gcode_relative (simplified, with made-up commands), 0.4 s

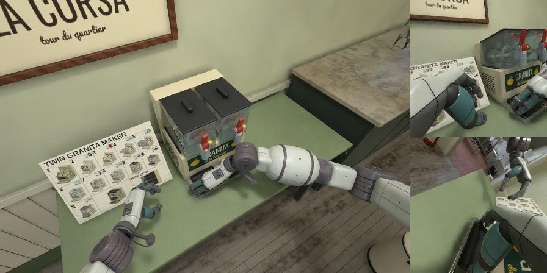R 711 -24 38, 42 -1 -91, 1 100 0, 119, tips 21 -18 150, 30 134 151, 6 134 152. L 707 210 138, 25 -53 -81, -91 16 -38, 36, tips 22 -29 154, 34 -86 154, 9 -86 155. Base. Camera 323 198 869, 58 -31 -75, -50 -87 -2

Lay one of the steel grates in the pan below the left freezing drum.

T1 G91 G1 X-28.9 Y-0.6 Z35.5 A0.0 B0.0 C0.0 S118.4
T2 G91 G1 X0.0 Y0.0 Z0.0 A0.0 B0.0 C0.0 S36.4
